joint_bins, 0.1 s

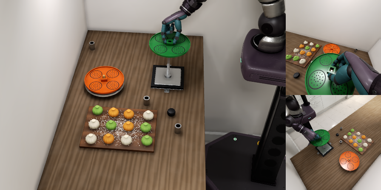R joints 24 20 10 125 -99 -33 97, 469 49 220, -7 49 -87, 99 14 0, 12, tips 16 29 124, 16 66 125, 6 46 62, -10 43 56, -22 42 51. Torso joints 816. Base. Camera 235 1464 1309, 17 -69 -71, -97 -24 0

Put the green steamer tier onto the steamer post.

128 130 128 128 131 129 125 0 128 128 128 128 128 128 128 128 128 128 128 128 128 128 128 128 128 128 128
